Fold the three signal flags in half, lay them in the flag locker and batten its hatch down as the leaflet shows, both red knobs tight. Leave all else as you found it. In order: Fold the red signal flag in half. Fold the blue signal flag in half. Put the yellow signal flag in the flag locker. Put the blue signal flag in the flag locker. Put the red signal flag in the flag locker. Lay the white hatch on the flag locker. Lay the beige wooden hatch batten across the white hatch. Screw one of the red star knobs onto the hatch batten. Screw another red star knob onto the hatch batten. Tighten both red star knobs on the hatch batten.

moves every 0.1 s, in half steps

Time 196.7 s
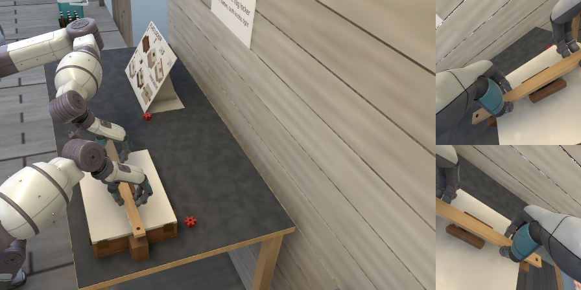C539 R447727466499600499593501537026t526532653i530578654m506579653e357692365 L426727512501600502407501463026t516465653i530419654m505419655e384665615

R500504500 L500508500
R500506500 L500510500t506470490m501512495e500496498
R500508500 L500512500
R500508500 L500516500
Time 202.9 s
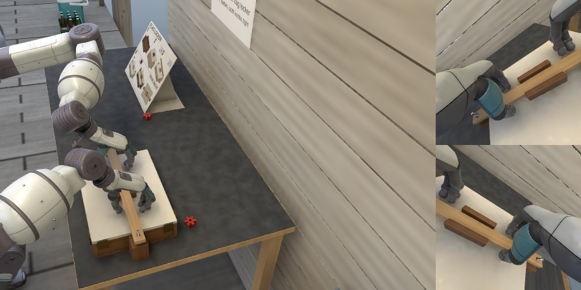C539 R447735466499600500593501536048t524523653i530592655m506591654e356692364 L427736512501600502407501464050t519476653i529406654m506405654e385670615

Lt503502500
R500488500 L500488500t502501500m500502500
R500468500m500501500 L500466500t500499500m500501500
R500446500 L500444500
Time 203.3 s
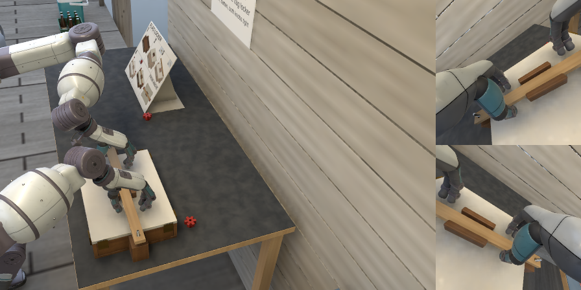C539 R447732466499600500593501536051t522522653i530593655m506593654e357692364 L427733512501600502407501464052t522479653i529406654m506406654e385669615

R498434500t499501500 L498432500t499499500
R498438500 L500434500e490462499
R500452500 L500450500e491464495
R502472500 L500470500e495482497
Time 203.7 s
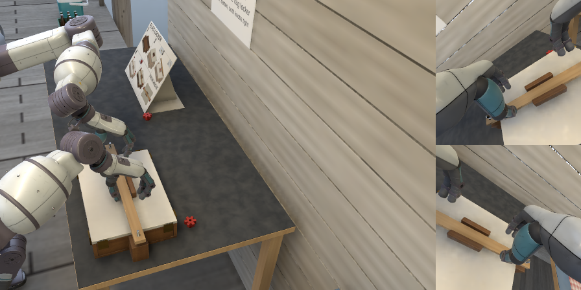C539 R447720466499600500593501536050t521523653i530593655m506593654e359691365 L427720512501600502407502463051t521478653i529406654m506406654e383662615

R502490500 Le498494500
hold
hold
hold
Lt500501501i500498501m500502500
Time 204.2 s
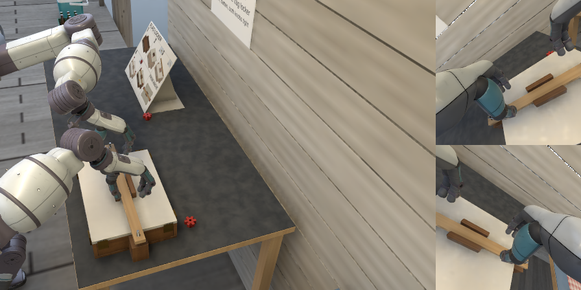C539 R447719466499600500593501536050t521523653i530593655m506593654e359691365 L427719512501600502407501463051t521478653i529406654m506406654e383661616

Lt499509502i498488502m500514493
R500500500 Lt500521502i496478502m501533471
Lt500529499i493470498m502535455
Lt501524498i494480497m504522451
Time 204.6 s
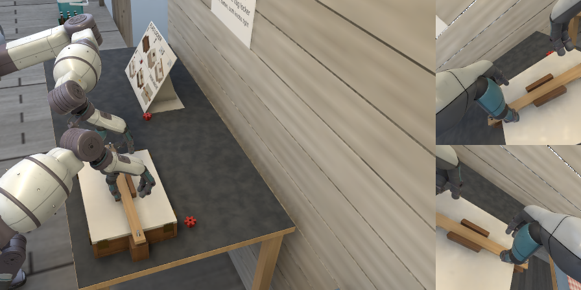C539 R447719466499600500593501536050t521523653i530593655m506593654e359691365 L427719512501600502407502463066t521497655i525383656m507439626e383661616

Lt500516497i496488496m503507469
Lm500502488
Lt500503499m500500495
hold
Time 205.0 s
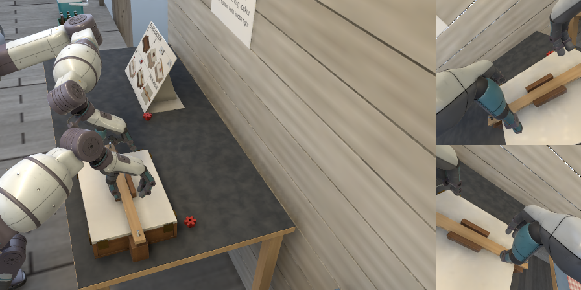C539 R447719466499600500593501536050t521523653i530593655m506593654e359691365 L427719512501600502407502463082t521513652i522376654m509446596e383661615

Rt500498500i499502500m500498500
Rt500490501i498512502m500486493
Rt500477501i495521501m501467471
Rt500473500i493529498m502465455
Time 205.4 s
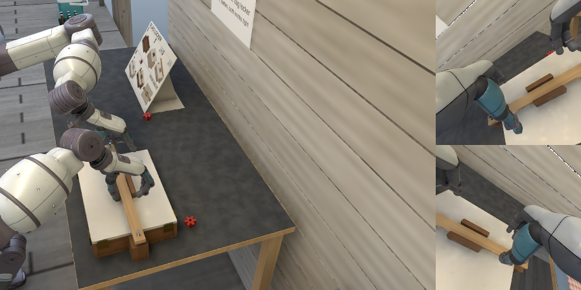C539 R447719466499600500593501536055t521517654i529601656m505584650e359691365 L427719512501600502407502464083t521514652i522376654m509446593e383661615

Rt500474497m504478451
Rt500484497i496514497m503493470
Ri498506498m500498488
Rm500500495
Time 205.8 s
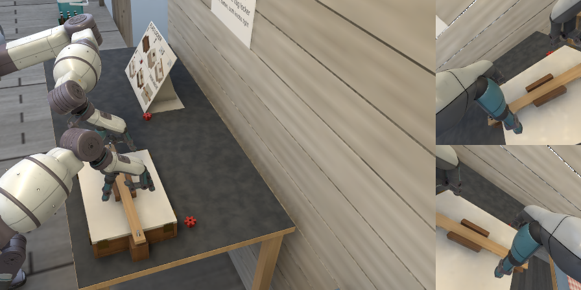C539 R447719466499600500593501536083t521488652i522628653m509554597e359691365 L427719512501600502407502464083t521514652i522376654m509446593e383661616

Ri500501500
Rt500508501i500491502 L499500510500502500500t500493501i500503500
Rt500511501i500486502 L499504536t500489501i500506500
Rt500513501i500485501 L500508571500504500500t500487501i500508500
